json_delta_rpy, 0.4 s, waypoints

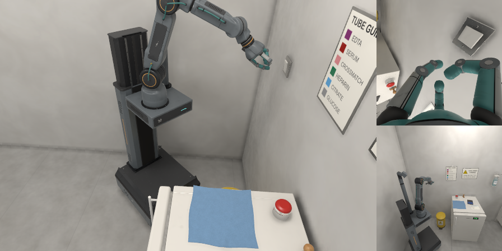R 528 356 1218, 51 48 -71, 54 47 70, 9, tips 0 0 147, 16 9 108, -16 9 108. Camera 1100 -665 1713, -59 53 -62, 66 75 2

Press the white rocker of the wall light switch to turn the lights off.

{"arm": {"position": {"x": -1.3, "y": 16.7, "z": 4.9}, "rotation": {"roll": 0.3, "pitch": -0.2, "yaw": 0.5}, "thumb": {"thumb_x": 0.0, "thumb_y": -0.6, "thumb_z": -0.6}, "index": {"index_x": 0.6, "index_y": 0.3, "index_z": -0.2}, "middle": {"middle_x": -0.6, "middle_y": 0.3, "middle_z": -0.2}}}
